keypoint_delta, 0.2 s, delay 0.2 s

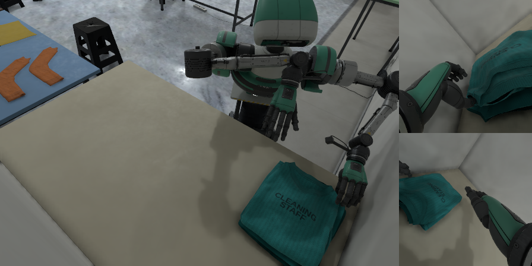R 312 619 588, -5 99 -14, -34 -15 -93, 28, tips 56 104 74, 26 141 100, 5 153 102, -18 145 97, -39 121 88. L 524 776 401, -23 81 -54, 41 58 70, 62, tips 15 -8 124, 21 -86 126, 4 -86 125, -12 -85 122, -27 -87 109. Base. Camera 852, 3 75 66, 100 -5 0

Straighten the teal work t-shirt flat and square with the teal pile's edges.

R500500500501501504499500496t499500500i500503496m500500499r500500500l500502497 L500502500497493495508515516t500486500i500507500m500505500r500508500l500508500 B500500500
